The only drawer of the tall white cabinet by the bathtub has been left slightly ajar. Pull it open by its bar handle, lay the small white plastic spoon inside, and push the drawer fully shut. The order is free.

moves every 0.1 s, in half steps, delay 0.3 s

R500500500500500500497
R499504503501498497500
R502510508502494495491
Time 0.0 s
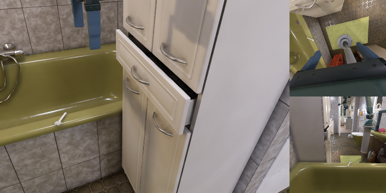C536 R472551364500600500545500411110

R502522519503488488500
R502532528503480483493
R502540532503474479500
R505542535502472477493
R506542537501472475500
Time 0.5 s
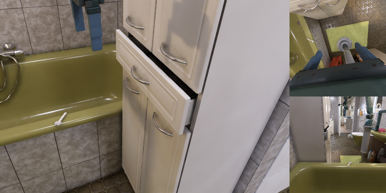C536 R472555366506600502551498414094

R505540535501472475493
R505538533500472476500
R505538533498472477494
R506536532496472478500
R508536532495470476495
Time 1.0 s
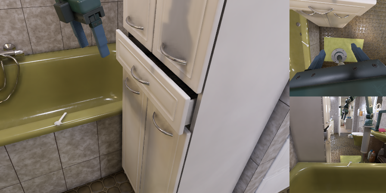C536 R473566376528596508571485431080

R508534532493470477500
R508532532493472477494
R509534529493472477500
R509532529492472477494
R509532529491472476500
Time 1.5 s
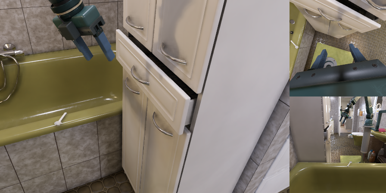C536 R475576385545588513581466453063

R509532529491472476495
R511532528491474476500
R514530529491474476494
R514528529491474476500
R515528528489474476495
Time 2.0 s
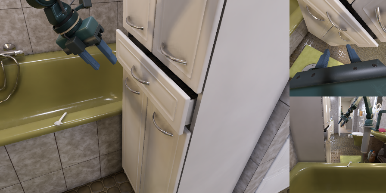C536 R478584392559578519580445477052

R517528527489474476500
R520528528490474474494
R521526526490474474500
R523526525490476474495
R525524524490476474500
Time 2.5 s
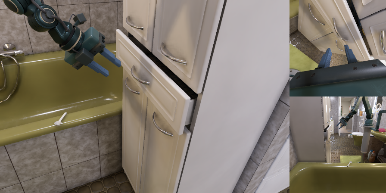C536 R482591399569568527571429499035

R526522523491478476500
R524518518492482479500
R519512513495488485500
R510506506498494490500
R504502503500498496497
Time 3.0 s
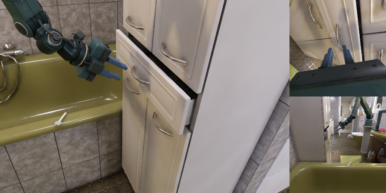C536 R489598406576553537549415520030

R498500501500500500497
R500500500500500500497
hold
hold
hold
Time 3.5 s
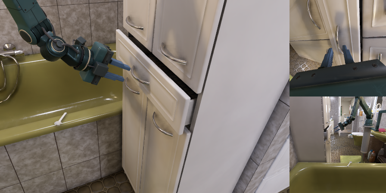C536 R490598407577550539545413523030

hold
R504502503
R509506505
R518512509
R526516512
R528518513
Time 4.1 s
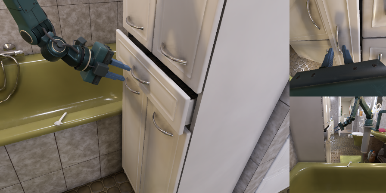C536 R491599407578550539544413522027

R527518514
R519514511
R514508507
hold
R503502501
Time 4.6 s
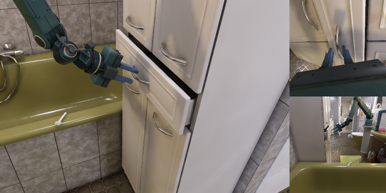C536 R497603410578550539544413522027

hold
R500500500500500500473
hold
hold
hold
hold
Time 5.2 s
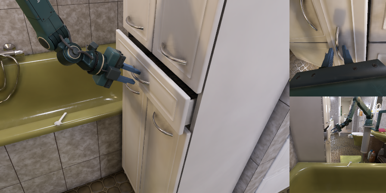C536 R498604411578550539544413522027

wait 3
R492502497
R484502494
R472502487
R460502481
R445502473
